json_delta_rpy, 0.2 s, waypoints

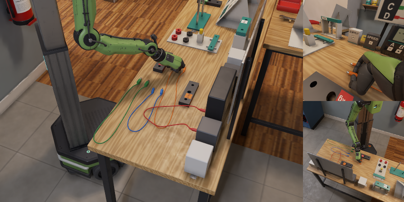R 416 -280 4, 28 28 -92, 79 -62 5, 0, tips 18 35 106, 18 56 108, 7 43 64, -10 42 57. Base. Camera -172 -1403 1042, 27 65 -71, 93 -38 0

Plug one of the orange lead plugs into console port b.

{"arm": {"position": {"x": -0.7, "y": -3.9, "z": 23.8}, "rotation": {"roll": -0.1, "pitch": 0.3, "yaw": -0.8}, "thumb": {"thumb_x": 0.0, "thumb_y": 3.5, "thumb_z": -2.0}, "index": {"index_x": 1.0, "index_y": -3.5, "index_z": -2.0}, "middle": {"middle_x": 0.0, "middle_y": 1.0, "middle_z": -1.8}, "ring": {"ring_x": 0.0, "ring_y": 0.4, "ring_z": -0.5}}}
